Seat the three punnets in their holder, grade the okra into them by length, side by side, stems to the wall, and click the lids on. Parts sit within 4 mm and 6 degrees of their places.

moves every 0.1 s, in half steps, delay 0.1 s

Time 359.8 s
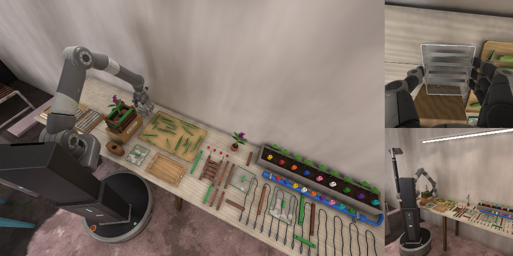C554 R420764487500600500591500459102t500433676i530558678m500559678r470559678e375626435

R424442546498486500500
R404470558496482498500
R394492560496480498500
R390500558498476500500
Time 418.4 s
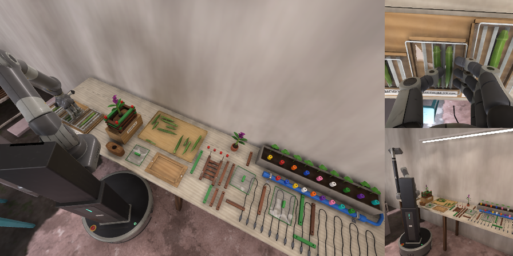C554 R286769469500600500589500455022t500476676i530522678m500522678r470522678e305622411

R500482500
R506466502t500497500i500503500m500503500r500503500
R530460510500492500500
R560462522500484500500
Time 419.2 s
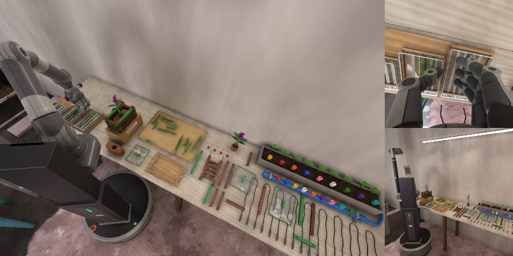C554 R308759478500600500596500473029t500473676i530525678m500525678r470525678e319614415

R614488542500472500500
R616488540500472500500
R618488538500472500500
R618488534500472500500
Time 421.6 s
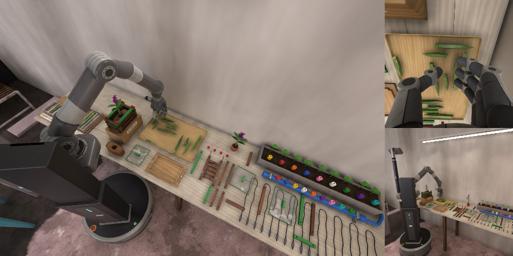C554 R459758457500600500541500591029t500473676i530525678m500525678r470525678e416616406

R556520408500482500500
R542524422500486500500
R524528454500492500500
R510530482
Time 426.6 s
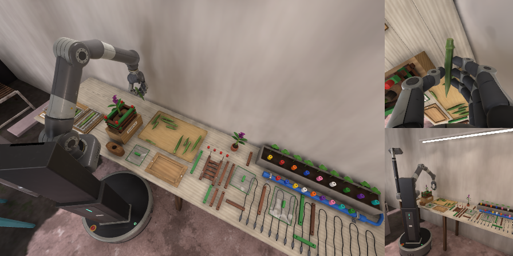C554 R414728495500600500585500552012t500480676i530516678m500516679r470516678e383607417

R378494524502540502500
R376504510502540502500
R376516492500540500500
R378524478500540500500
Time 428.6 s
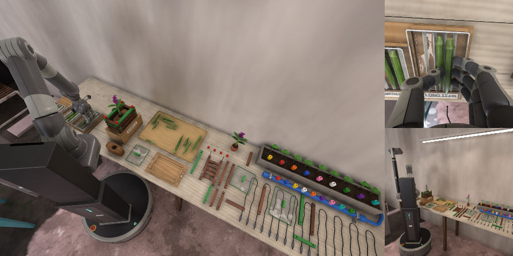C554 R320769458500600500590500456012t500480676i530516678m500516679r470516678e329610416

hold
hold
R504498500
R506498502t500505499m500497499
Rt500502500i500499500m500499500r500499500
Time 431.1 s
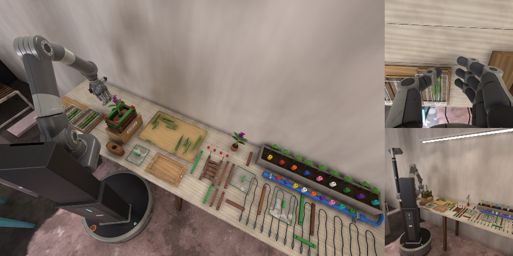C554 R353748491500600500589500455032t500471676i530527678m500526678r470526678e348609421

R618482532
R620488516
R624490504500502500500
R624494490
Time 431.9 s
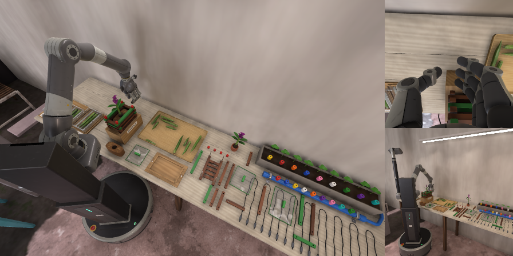C554 R407745490500600500589500454032t500471676i530527678m500526678r470526678e374611423

R616508452e564502484
R612510446e560504484
R608512444500502498500e558506484
R608512440e558508482
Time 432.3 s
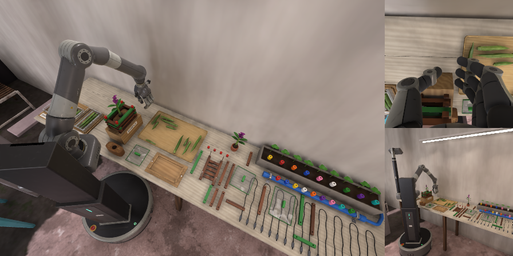C554 R429747480499600500589500454032t500471676i530527678m500526678r470526678e385611421

R608514438
R608514434
R606516434500502500500
R604516432
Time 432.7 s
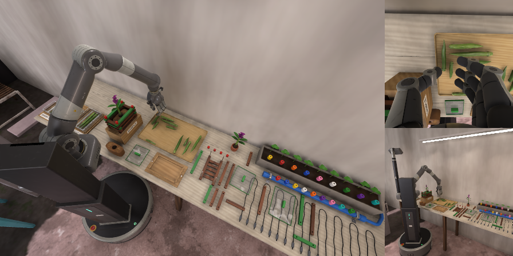C554 R456750465500600500588500452032t500471676i530527678m500526678r470526678e402615416

R604516432
R602516432
R604516432
R604516432
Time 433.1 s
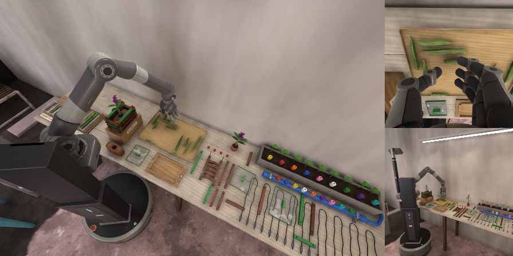C554 R477754452499600500588500452032t500471676i530527678m500526678r470526678e412619412

R604516432500502498500
R604516434
R604514434
R604516432502502500500
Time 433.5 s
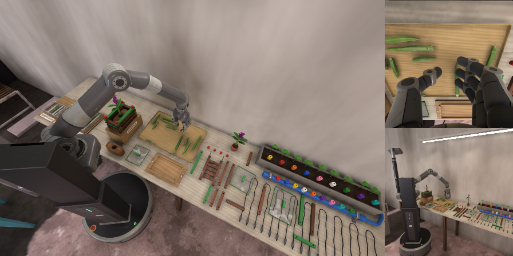C554 R500757437500600499588500452032t500471676i530527678m500526678r470526678e426628406

R602516432
R592518438
R578520450
R548526470
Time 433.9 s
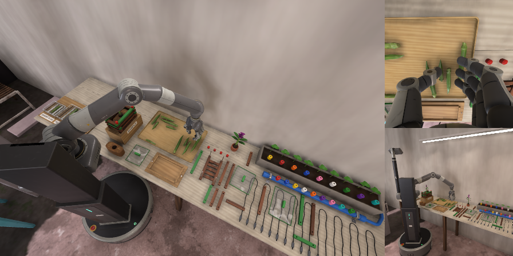C554 R524762422499600500587501451032t500471676i530527678m500526678r470526678e442645397

R520528488
R504518498
hold
hold
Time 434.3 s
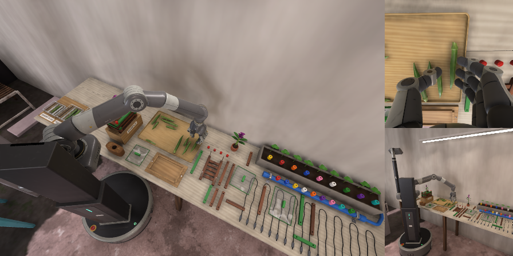C554 R527766420499600500587501451032t500471676i530527678m500526678r470526678e444649396

hold
hold
R498520500
R498540500e508522498
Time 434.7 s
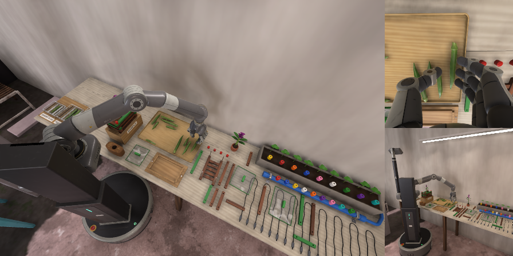C554 R527766420500600500587500451032t500471676i530527678m500526678r470526678e444649396

R498538502e506520498
R498522502e504512500
R488508506e496496504
R480504510e492486506
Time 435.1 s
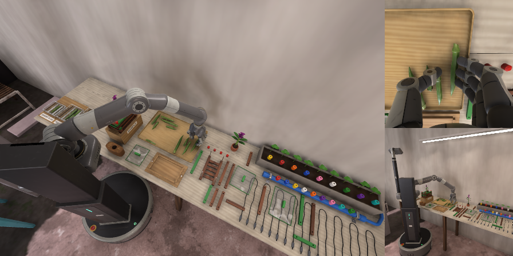C554 R526773421500600500587500451032t500471676i530527678m500526678r470526678e445653396

R476500514
R478500512
R494496504
R510494494
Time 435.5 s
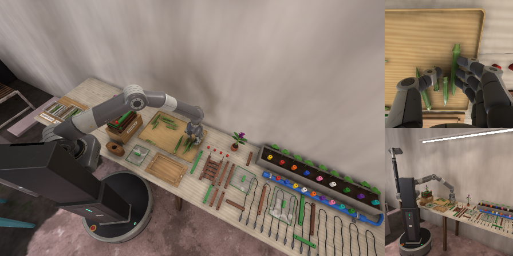C554 R522773423500600500587500451032t500471676i530527678m500526678r470526678e443649397

R520502488
R520514488
R512520492
R504520498
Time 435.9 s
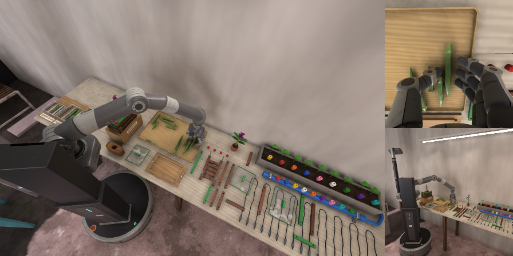C554 R525775421499600500587501451032t500471676i530527678m500526678r470526678e445654396

R500512500
hold
hold
Rt500505500i500495500m500495500r500496500
hold
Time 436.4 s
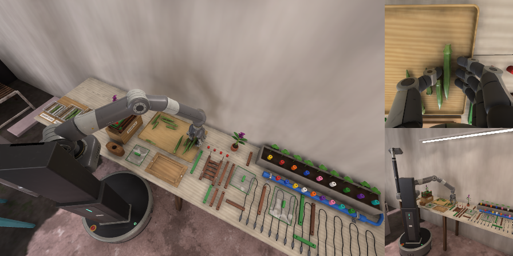C554 R525777421500600500587500451031t500471676i530526678m500526678r470526678e446655396

Rt500505500i500495500m500495500r500496500
Rt500505500i500495500m500495500r500496500
Rt500505500i500495500m500495500r500496500
Rt500505500i500495500m500495500r500496500
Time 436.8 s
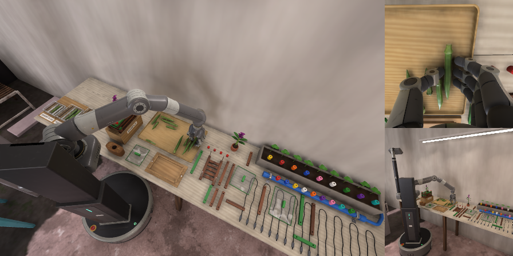C554 R525777421500600500587500451019t500478676i530520678m500520678r470521678e446655396

Rt500505500i500495500m500495500r500496500
Rt500499500i500495500m500499500r500496500
Rt500499500i500499500r500495500
Rt500504499i500499499m500498499r500500499
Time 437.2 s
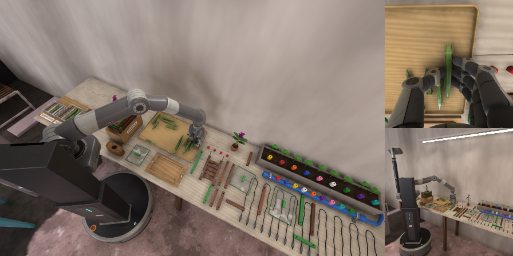C554 R525777421500600500587500451015t500479676i530516679m500517679r470517678e446655396

Rt500508498i500498499m500496499r500500499
Rt500509497
Rt500507498i500497499m500496499r500498500
hold
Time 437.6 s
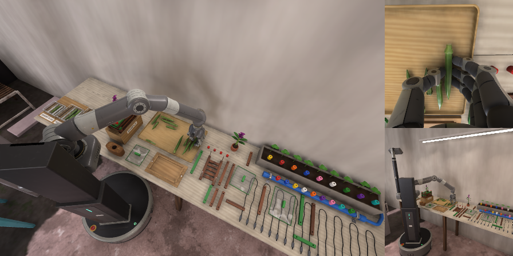C554 R525777421500600500587500451013t500481676i530516678m500517678r470518678e446655396

Rr500497499
hold
hold
R500480500
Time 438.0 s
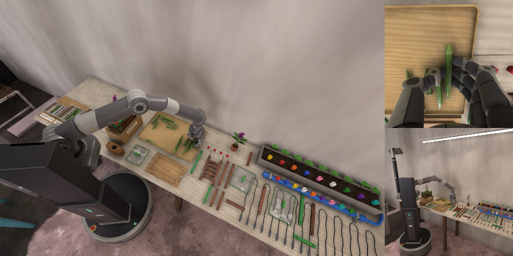C554 R525777421500600500587500451013t500481676i530516678m500517678r470518678e446655396

R498458502
R490428508
R476408514
R454402532
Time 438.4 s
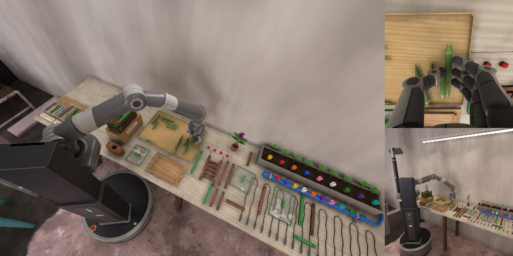C554 R524765422500600501587500451013t500481676i530516678m500517678r470518678e443648396

R430410550
R416418560498498500500
R414422562
R414422562
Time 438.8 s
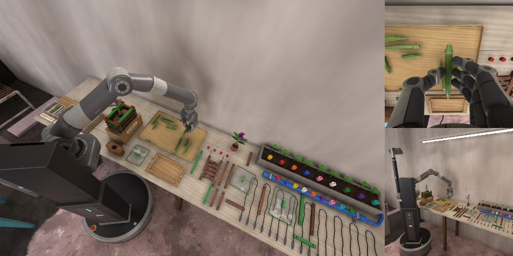C554 R508746433501600500587499451013t500481676i530516678m500517678r470518678e431628400

R414422562
R412422562
R412422562e438448502
R414422562
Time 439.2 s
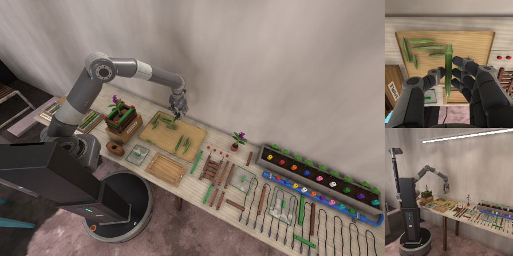C554 R489728446501600500587499451013t500481676i530516678m500517678r470518678e415614403

R414424562500498502500
R412424564
R412422564
R412424560
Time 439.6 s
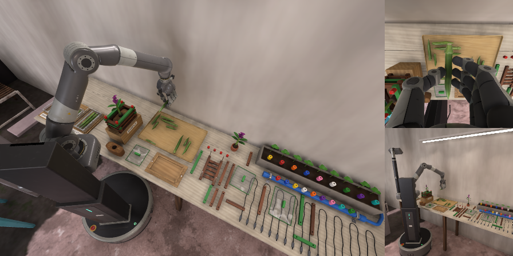C554 R470711460501600501588499452013t500481676i530516678m500517678r470518678e401603402

R410428560
R406432560
R402436558498498502500
R398442556
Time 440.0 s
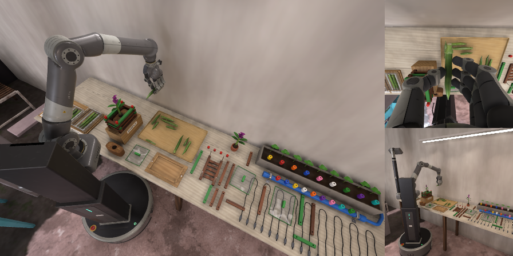C554 R449695473501600500588500452013t500481676i530516678m500517678r470518678e388597401

R394448554
R390454550
R386462544
R380474540500498500500
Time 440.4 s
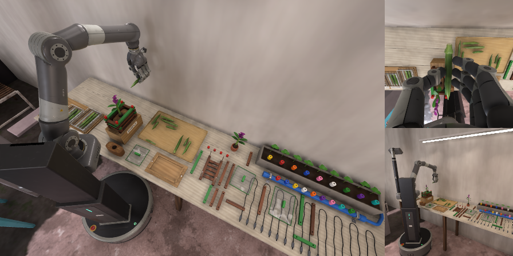C554 R425684484500600500588500453013t500481676i530516678m500517678r470518678e378594400

R376486536
R374500528500498502500
R374514520
R376528512e472494494
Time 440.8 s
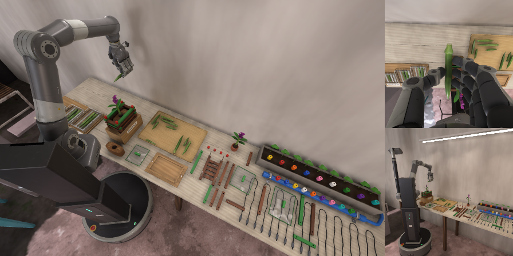C554 R397682491500600500589500454013t500481676i530516678m500517678r470518678e369592399

R378540506e474496494
R384554496
R388564490
R394572484500498500500
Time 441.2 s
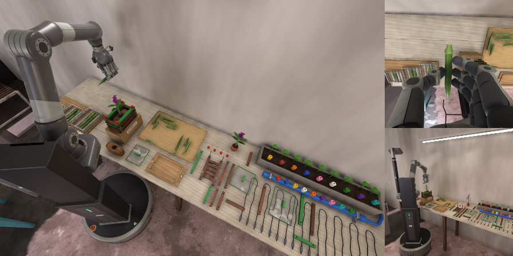C554 R371693491500600500589500454013t500481676i530516678m500517678r470518678e362591398

R400578478
R406586474
R412588470
R416592468
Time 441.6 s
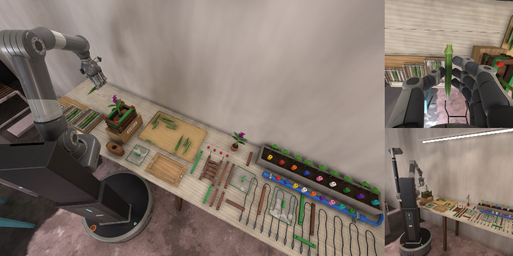C554 R349711485501600499589499455013t500481676i530516678m500517678r470518678e356592400

R420594466
R424596464m500495498
R426598462502498502500
R428600460
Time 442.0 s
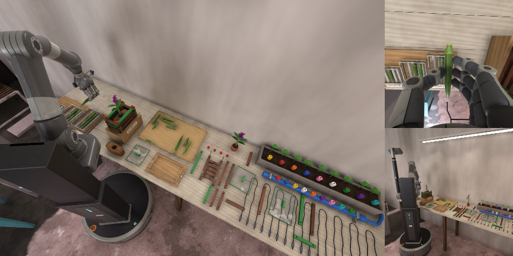C554 R331732477501600499589499455013t500481676i530516678m500516678r470518678e348596405

R430598460e460536538
R430596460e456540538
R436592464e452544536
R456580476
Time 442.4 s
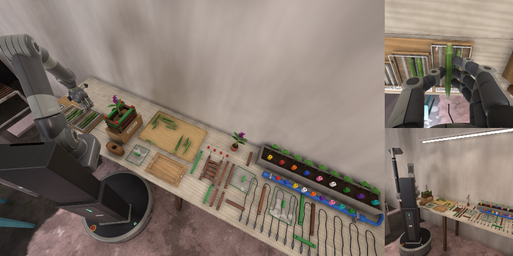C554 R316754469500600500590500455013t500481676i530516678m500516678r470518678e338604414

R476566486
R492546496
R500530498
R502514500
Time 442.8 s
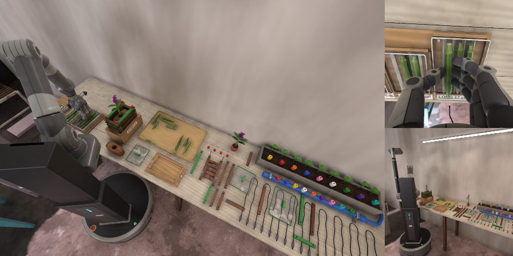C554 R311768466500600500590500455013t500481676i530516678m500516678r470518678e331613420

hold
hold
hold
R502498504
R504498506500502500500t500504499m500496499r500499500
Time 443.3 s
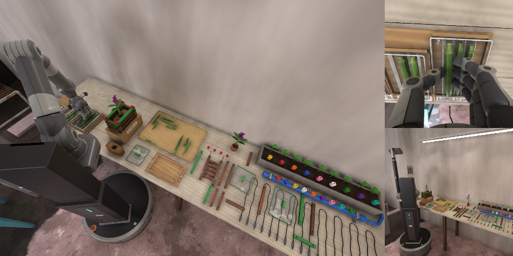C554 R311769466500600500590500455013t500481676i530516678m500516678r470518678e331614421

Rt500501500i500499500m500499500
Rt500499500i500501500m500501500r500501500
Rt500498500i500503500m500502500r500502500
Rt500497500i500504500m500503500r500504500
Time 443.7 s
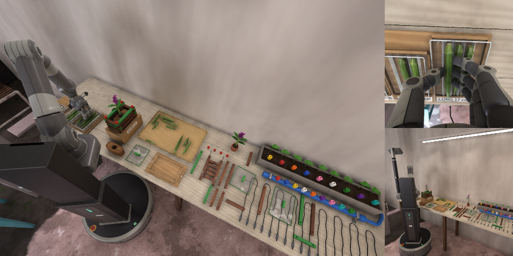C554 R311769467500600500589500455015t500479677i530517679m500517679r470518678e331614421

Rt500496500i500505500m500504500r500505500
Ri500505500m500505500r500503500
hold
Rt500499499
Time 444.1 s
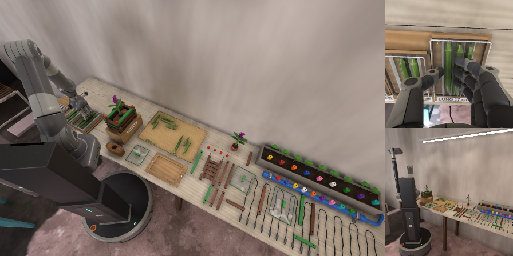C554 R311769467500600500589500455023t500476677i530522679m500522679r470523678e331614421

hold
R500498500
R500482500
R504464502t500498500i500501499m500502499r500502500
R528450508500508500500
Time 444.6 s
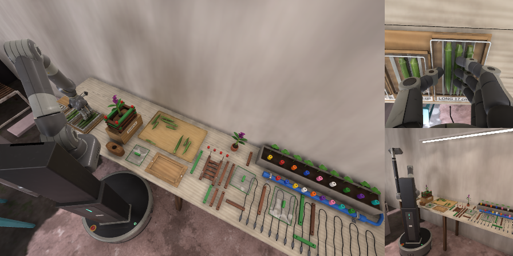C554 R311766467500600500589500455025t500475676i530524679m500523679r470523678e332611419

R554442518500514500500t500498500i500501500
R580438526498520500500
R596440534498526500500e558470484
R602440536500526500500
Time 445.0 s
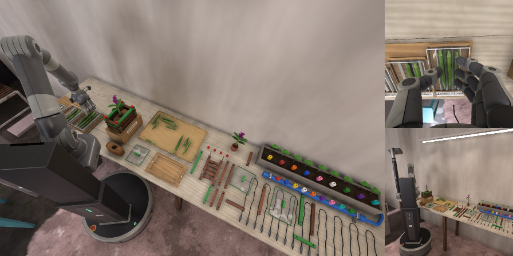C554 R325753471500600500583500444029t500473676i530525678m500525678r470524678e342604414

R604442536500526500500
R602442536498526500500
R602440536498526498500
R602442534500528498500
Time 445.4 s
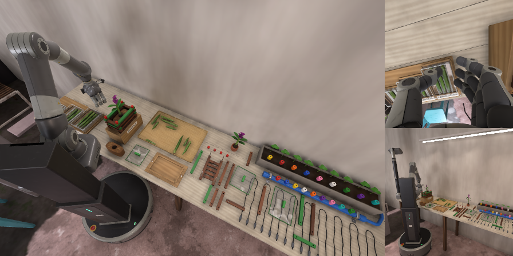C554 R348740480500600500570500428029t500473676i530525678m500525678r470525678e352599411

R604442532500528500500
R606446528500528500500
R610448526500530500500e538498498
R610450522500530498500e538500500
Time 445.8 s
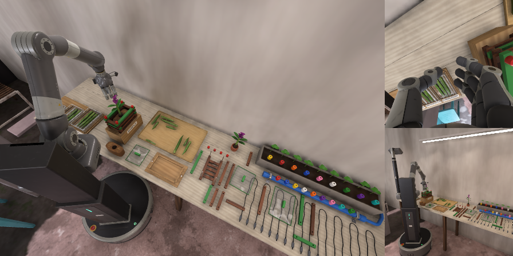C554 R368728486500600500555500416029t500473676i530525678m500525678r470525678e357598409

R614452516500532498500
R614460508500534500500
R616468498500536500500
R618476486500536500500
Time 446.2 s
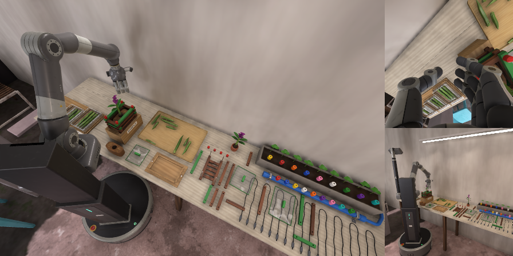C554 R393718490500600500532500405029t500473676i530525678m500525678r470525678e366598410

R618486472500538500500
R612504454500538498500
R600520438500538498500
R586534424500534500500
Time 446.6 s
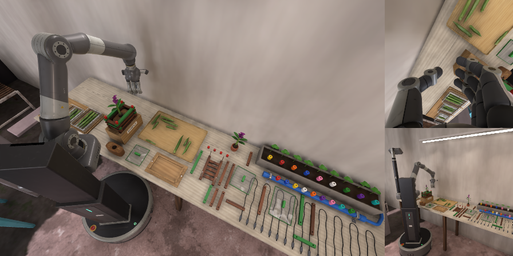C554 R419715484500600500504500400029t500473676i530525678m500525678r470525678e373599410

R572544414500530500500
R556556408500528498500e528496484
R542562406500524498500
R532566404500520500500
